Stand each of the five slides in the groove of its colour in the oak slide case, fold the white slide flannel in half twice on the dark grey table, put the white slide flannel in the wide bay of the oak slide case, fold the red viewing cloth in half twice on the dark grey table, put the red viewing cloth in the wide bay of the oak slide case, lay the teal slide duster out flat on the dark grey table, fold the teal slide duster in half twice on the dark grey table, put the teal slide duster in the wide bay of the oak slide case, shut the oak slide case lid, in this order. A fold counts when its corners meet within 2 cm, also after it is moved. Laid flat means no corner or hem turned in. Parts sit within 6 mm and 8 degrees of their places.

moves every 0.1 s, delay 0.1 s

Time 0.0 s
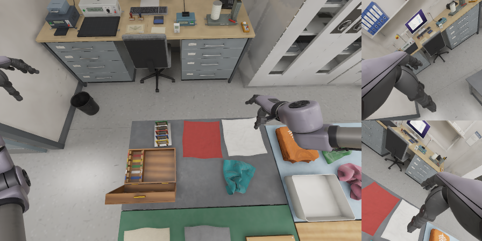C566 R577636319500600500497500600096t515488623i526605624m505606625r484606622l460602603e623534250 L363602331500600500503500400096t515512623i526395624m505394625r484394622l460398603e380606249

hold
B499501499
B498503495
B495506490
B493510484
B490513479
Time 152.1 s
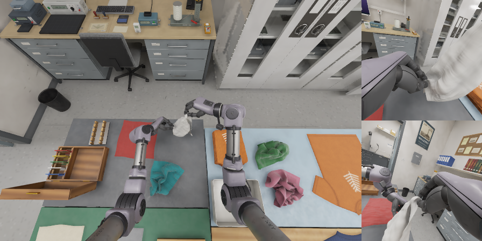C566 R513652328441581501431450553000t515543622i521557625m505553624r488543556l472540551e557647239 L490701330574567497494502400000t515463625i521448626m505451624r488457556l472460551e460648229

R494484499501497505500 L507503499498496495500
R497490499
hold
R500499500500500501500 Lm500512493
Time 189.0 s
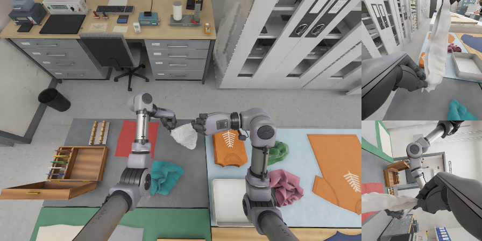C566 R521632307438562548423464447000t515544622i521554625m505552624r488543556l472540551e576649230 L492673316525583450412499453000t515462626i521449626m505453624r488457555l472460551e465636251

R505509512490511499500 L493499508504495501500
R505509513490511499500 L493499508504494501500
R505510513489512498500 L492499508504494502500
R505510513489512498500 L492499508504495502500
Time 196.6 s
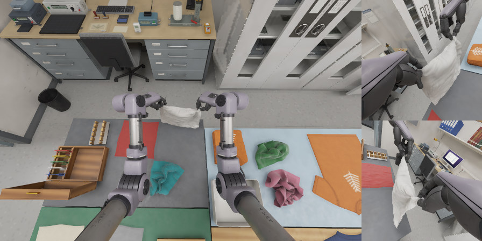C566 R531664342482598500430487570000t516545622i521556625m505552625r488543556l472540551e551641249 L476664341522597499444512418000t520430611i523422626m505464617r488457555l472460551e463640247

hold
hold
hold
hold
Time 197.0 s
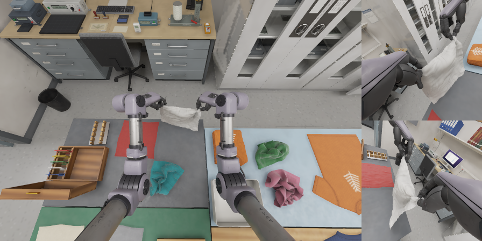C566 R531664342482598500430487570000t516545622i521556625m505552625r488543556l472540551e551641249 L476664341522597499444512418000t520430611i523422626m505464617r488457555l472460551e463640247

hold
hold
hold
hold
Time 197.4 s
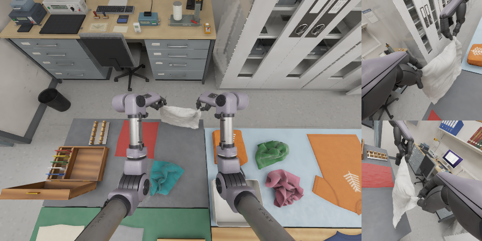C566 R531664342482598500430487570000t516545622i521556625m505552625r488543556l472540551e551641249 L476664341522597499444512418000t520430611i523422626m505464617r488457555l472460551e463640247

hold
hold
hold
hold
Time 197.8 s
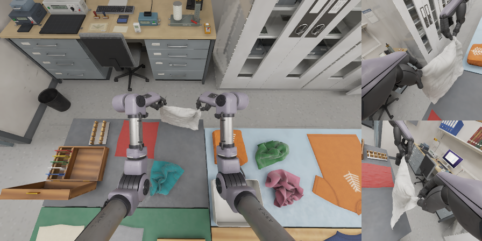C566 R531664342482598500430487570000t516545622i521556625m505552625r488543556l472540551e551641249 L476664341522597499444512418000t520430611i523422626m505464617r488457555l472460551e463640247

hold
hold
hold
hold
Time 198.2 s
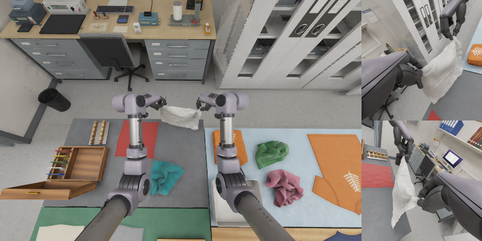C566 R531664342482598500430487570000t516545622i521556625m505552625r488543556l472540551e551641249 L476664341522597499444512418000t520430611i523422626m505464617r488457555l472460551e463640247

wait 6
R501500504 L500500503
R502501508 L499501507
R503501511 L499501510
R502501512 L499502510
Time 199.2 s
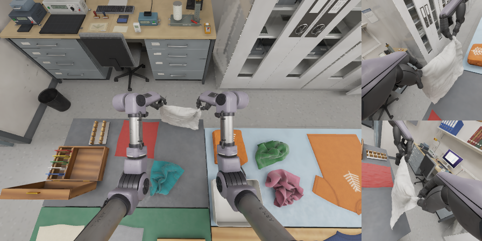C566 R531664343483598500430487570000t516545622i521556625m505552625r488543556l472540551e552640251 L476665343522597499444512418000t520430611i523422626m505464617r488457555l472460551e463639248

R503500513 L499503510
R503501514 L499502512
R503501515 L499502513
R504502515 L498503512
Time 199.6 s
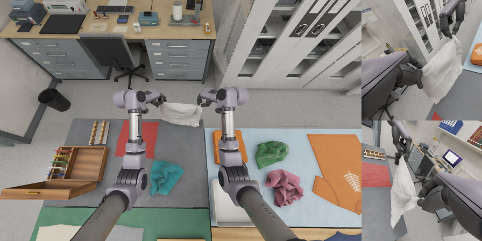C566 R532665349482598500430488570000t516545622i521556625m505552625r488543556l472540551e554638256 L476665347522597499444512418000t520430611i523422626m505464617r488457555l472460551e461637252

R504501514 L498503512
R503501513 L499502512
R503501514 L499502512
R503501513 L499502511
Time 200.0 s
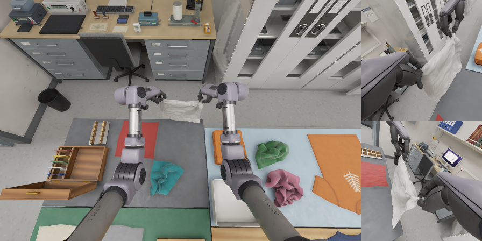C566 R534665355482598500430488570000t516545622i521556625m505552625r488543556l472540551e555634261 L475667353522597499444512418000t520430611i523422626m505464617r488457555l472460551e460634256

R503501511 L499502509
R503500509 L498502507
R502500505 L499501504
hold
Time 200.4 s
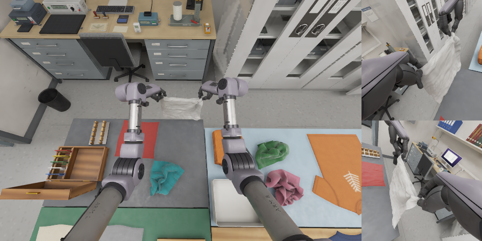C566 R535666360482598500430487570000t516545622i521556625m505552625r488543556l472540551e556630265 L475668357522597499444512418000t520430612i523421626m505464617r488457555l472460551e459631259

R501501500 L499500500
hold
hold
hold
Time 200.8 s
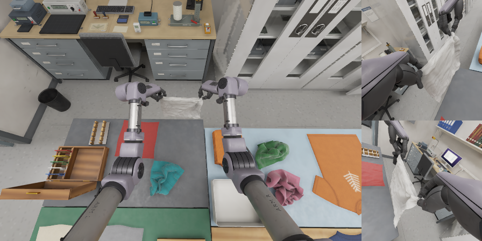C566 R535666360482598500430487570000t516545622i521556625m505552625r488543556l472540551e556630266 L475668357522597499444512418000t520430612i523421626m505464617r488457555l472460551e459630260

hold
hold
hold
hold
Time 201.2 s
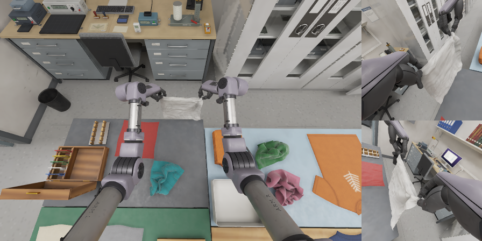C566 R535666360482598500430487570000t516545622i521556625m505552625r488543556l472540551e556630266 L475668357522597499444512418000t520430612i523421626m505464617r488457555l472460551e459630260

hold
hold
hold
hold
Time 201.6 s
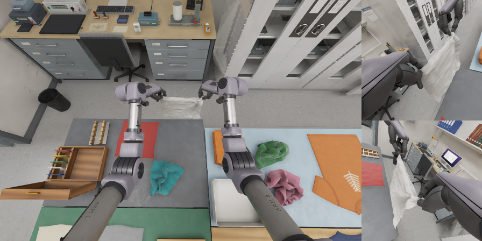C566 R535666360482598500430487570000t516545622i521556625m505552625r488543556l472540551e556630266 L475668357522597499444512418000t520430612i523421626m505464617r488457555l472460551e459630260

hold
hold
hold
hold
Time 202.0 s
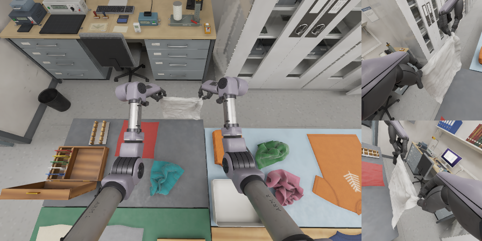C566 R535666360482598500430487570000t516545622i521556625m505552625r488543556l472540551e556630266 L475668357522597499444512418000t520430612i523421626m505464617r488457555l472460551e459630260

R501505500 L500504500
R501510499 L500510499
R501513498 L500513499
R500514498 L500514498
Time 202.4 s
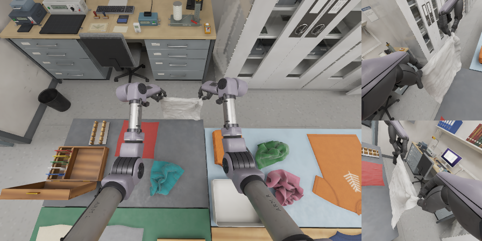C566 R535668360482598500430487570000t516545622i521556625m505552625r488543556l472540551e556630265 L475670357522598499444512418000t520430612i523421626m505464617r488457555l472460551e459631260

R500514499 L500513498
R500515498 L500514497
R500514497 L500515497
R500514496 L499514497
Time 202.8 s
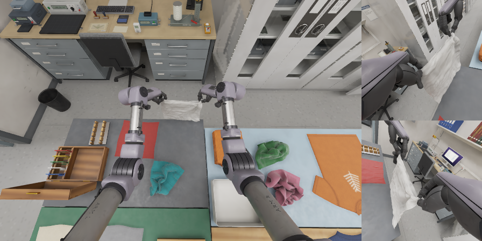C566 R535674360482598500430487570000t516545622i521556625m505552625r488543556l472540551e557631265 L475676356522598499444512418000t520430612i523421626m505464617r488457555l472460551e459631259

R500514496 L499513496
R500514495 L499513495
R501513493 L500513492
R501513491 L500512490501500499500
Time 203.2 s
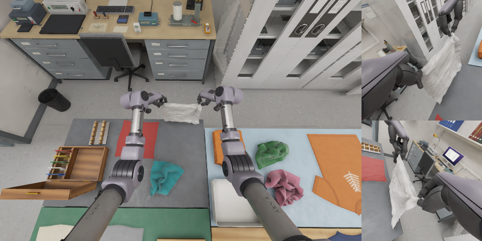C566 R535680358482598500430487570000t516545622i521556625m505552625r488543556l472540551e557633263 L475682355522597499444512418000t520430612i523421626m505464617r488457555l472460551e458633257

R500512488 L500512487
R500512485 L499512485
R500512483 L499511483
R500512482 L499511482
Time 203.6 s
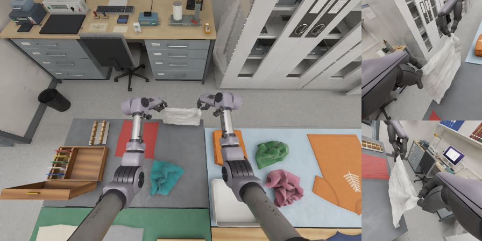C566 R535685353482598500430487570000t516545622i521556625m505552625r488543556l472540551e557636258 L475687349523597500444513418000t520430612i523421626m505464617r488457555l472460551e458637252

R500511482 L499512482
R501511482 L500511483
R501511483 L500511483
R500512482 L499511482
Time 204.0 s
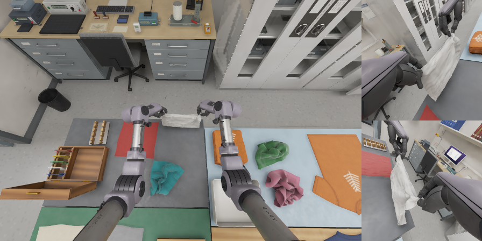C566 R535690345482598500430487570000t516545622i521556625m505552625r488543556l472540551e557641250 L475692342523597500444513418000t520430612i523421626m505464617r488457555l472460551e459642244

R500511482 L499511482499499499500
R500510483 L499510483
R501510483 L500510482
R500511481 L499510482
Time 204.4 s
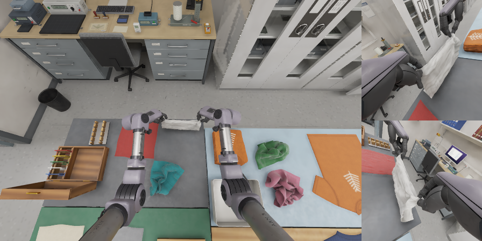C566 R535695338482598500430487570000t516545622i521556625m505552625r488543556l472540551e556645242 L475696334524597499445513418000t520430612i523421626m505464617r488457555l472460551e460645237

R500511481 L499510481
R500510482 L499510482
R501509482 L500510482500500499500
R501509482 L500509482
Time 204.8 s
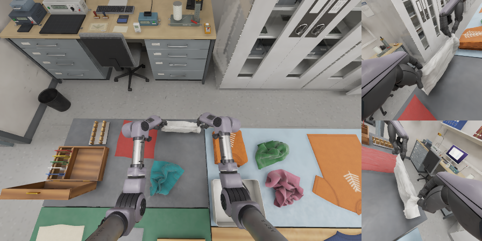C566 R535699331482598500430487570000t516545622i521556625m505552625r488543556l472540551e556648235 L475700327524597499445513418000t520430612i523421626m505464617r488457555l472460551e460648229

R500510481 L499509481
R500509481 L499509481
R500508482 L499508481
R500508482 L499508482
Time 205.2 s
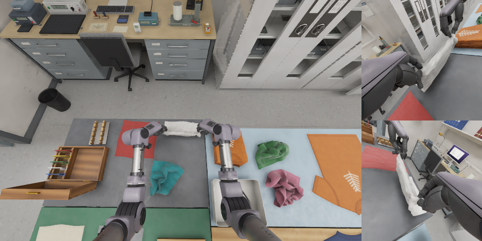C566 R535703321482598500430487570000t516545622i521556625m505552625r488543556l472540551e556651227 L475705318524597500445514418000t520430612i523421626m505464617r488457555l472460551e460650221

R500508483 L499507483
R500508483 L499507483
R500507483 L499507483
R500507483 L499507484500500499500
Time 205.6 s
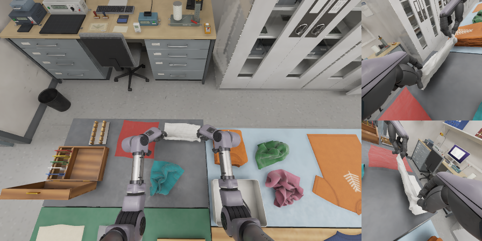C566 R535707314482598500430487570000t516545622i521556625m505552625r488543556l472540551e556652219 L475708310524597500445513418000t520430612i523421626m505464617r488457555l472460551e461652214

R501506485 L499506484
R501506485 L499506485
R501506484 L499505485
R500506485 L499505485
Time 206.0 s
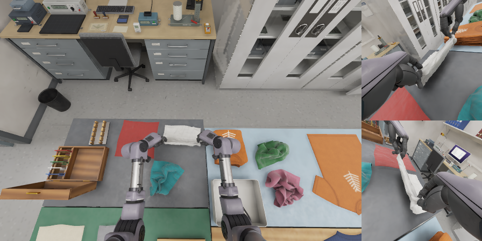C566 R535709307482598500430487570000t516545622i521556625m505552625r488543556l472540551e556653213 L475711303525597500445514418000t520430612i523421626m505464617r488457555l472460551e461652207

R500505486 L499505486
R500504488 L499504487
R501504488 L499504488
R501504488 L499504488
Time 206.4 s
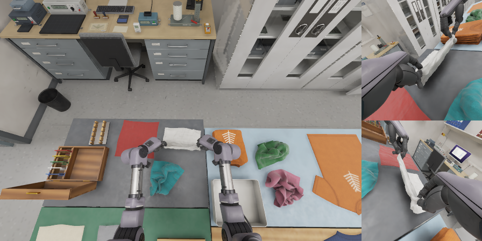C566 R535711301482598500430487570000t516545622i521556625m505552625r488543556l472540551e555653207 L475713297525597500445514418000t520430612i523421626m505464617r488457555l472460551e461653202

R501504489 L499503489
R500503491 L499503491
R500502494 L499502495
hold
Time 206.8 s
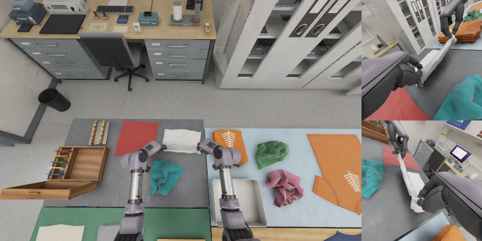C566 R535713296482598500430487570000t516545622i521556625m505552625r488543556l472540551e555653202 L475714292525597500445514418000t520430612i523421626m505464617r488457555l472460551e461652197

hold
hold
hold
hold
R501500504 L500499504
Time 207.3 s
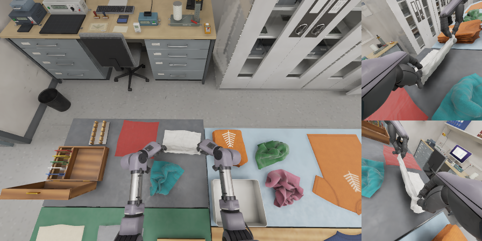C566 R535713295482598500430487570000t516545622i521556625m505552625r488543556l472540551e555653202 L475714292525597499445514418000t520430612i523421626m505464617r488457555l472460551e461652197

R501500507 L500498507
R502500510500501499500 L500498510500501500500
R501500510 L500498511
R501500510 L500498512
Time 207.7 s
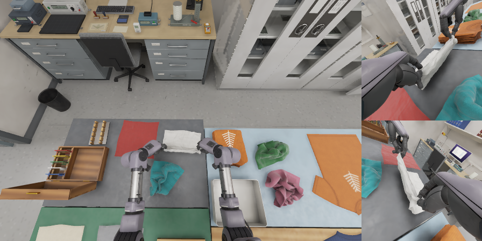C566 R535713298483599500430488571000t516545622i521556625m505552625r488543556l472540551e555653204 L475714295525597499444514418000t520430612i523421626m505464617r488457555l472460551e461652199

R502500511500501499500 L500499512
R502500512 L500499513501501500500
R501500512 L500499514501501501500
R502502512500501499500 L500500514
